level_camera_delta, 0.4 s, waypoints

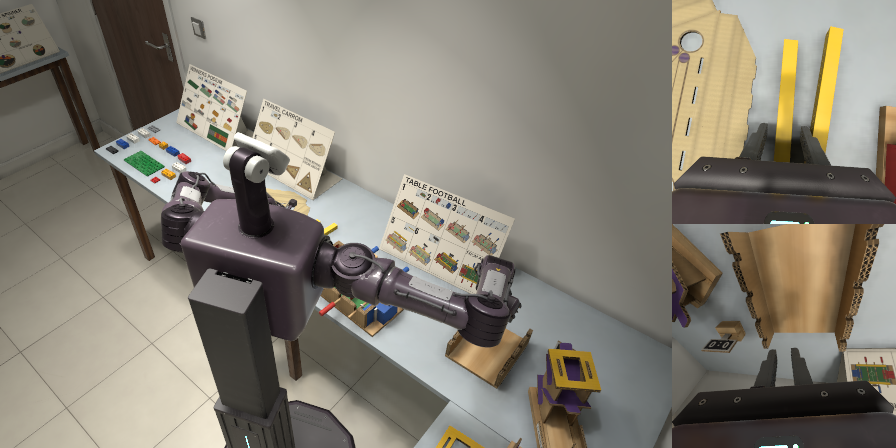R 478 1294 987, 40 90 14, -71 21 68, 20. L -190 1431 1472, 28 91 32, 75 0 -66, 46. Base. Camera 1446, -1 68 74, 100 2 0

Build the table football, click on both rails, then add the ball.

L500500500501500500454 B500500500
